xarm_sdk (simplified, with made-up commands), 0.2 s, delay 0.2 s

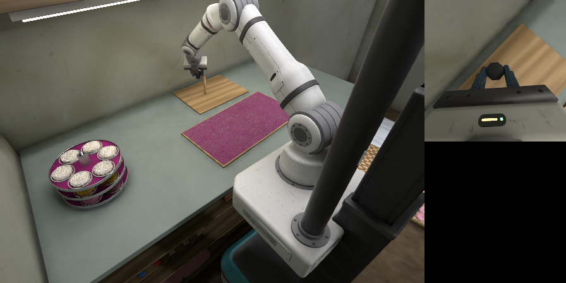R 811 -122 897, 41 -35 -84, -65 -76 0, 38. Base. Camera -183 499 1469, 61 -42 -67, -60 -80 -4
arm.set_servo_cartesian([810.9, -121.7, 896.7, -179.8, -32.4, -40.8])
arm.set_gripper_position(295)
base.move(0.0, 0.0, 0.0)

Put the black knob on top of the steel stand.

arm.set_servo_cartesian([802.0, -15.0, 912.5, -179.9, -32.3, -30.5])
arm.set_gripper_position(207)
